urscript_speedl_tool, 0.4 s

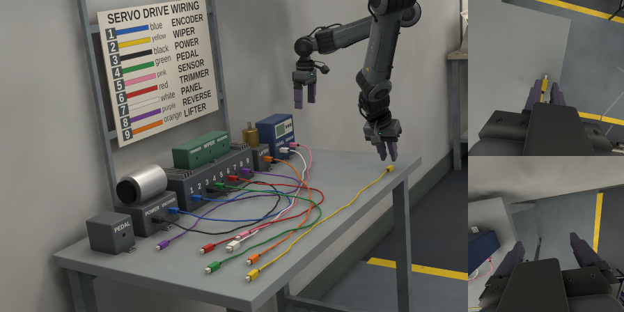R 213 454 2281, -8 100 4, 54 1 84, 94. L 400 540 1781, 24 91 35, 83 0 -56, 22. Base. Camera 1411, -3 27 96, 99 11 0

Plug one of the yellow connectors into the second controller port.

speedl(in_tool([0.000, 0.000, 0.000, 0.00, 0.00, 0.00]), a=5) # right
rq_move(0) # right
speedl(in_tool([0.000, 0.000, 0.000, 0.00, 0.00, 0.00]), a=5) # left
rq_move(196) # left
set_base([0.000, 0.000, 0.000])
